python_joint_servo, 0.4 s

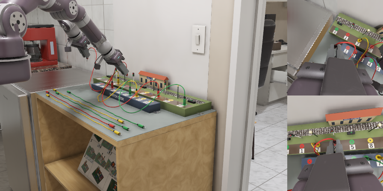R joints -30 56 38 34 -53 22 69, 664 77 116, 66 3 -75, 8 -100 3, 9. L joints -1 2 71 68 -80 22 91, 547 261 193, 54 35 -77, 36 -92 -17, 9. Torso joints 818. Base. Camera -167 -1174 408, 58 77 -27, 80 -61 -1
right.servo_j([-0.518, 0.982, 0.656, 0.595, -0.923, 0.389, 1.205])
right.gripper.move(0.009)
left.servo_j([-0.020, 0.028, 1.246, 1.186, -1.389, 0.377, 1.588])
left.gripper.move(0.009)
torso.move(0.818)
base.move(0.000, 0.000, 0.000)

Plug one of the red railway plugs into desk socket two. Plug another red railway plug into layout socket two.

right.servo_j([-0.522, 1.123, 0.614, 0.492, -0.932, 0.372, 1.243])
right.gripper.move(0.000)
left.servo_j([-0.020, -0.017, 1.401, 1.045, -1.431, 0.336, 1.807])
left.gripper.move(0.000)
